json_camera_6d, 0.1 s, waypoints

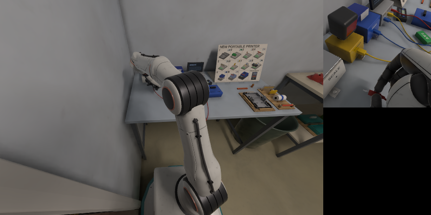R -69 -175 864, -27 35 90, 96 2 28, 0, tips 24 53 155, 26 79 157, 9 64 89, -15 61 80, -32 59 73. Base. Camera 562, 0 -68 -73
{"arm": {"position": [-0.069, -0.175, 0.864], "rotation": [-0.077, -0.936, 0.345, 0.960, 0.024, 0.278], "gripper": 0.000, "thumb": [0.024, 0.053, 0.155], "index": [0.026, 0.079, 0.157], "middle": [0.009, 0.064, 0.089], "ring": [-0.015, 0.061, 0.080], "little": [-0.032, 0.059, 0.073]}, "base": [0.000, 0.000, 0.000]}

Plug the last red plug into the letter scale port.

{"arm": {"position": [-0.076, -0.198, 0.899], "rotation": [0.004, -0.940, 0.341, 0.971, 0.085, 0.224], "gripper": 0.000, "thumb": [0.025, 0.059, 0.152], "index": [0.027, 0.072, 0.153], "middle": [0.009, 0.064, 0.090], "ring": [-0.014, 0.061, 0.080], "little": [-0.031, 0.059, 0.072]}, "base": [0.000, 0.000, 0.000]}
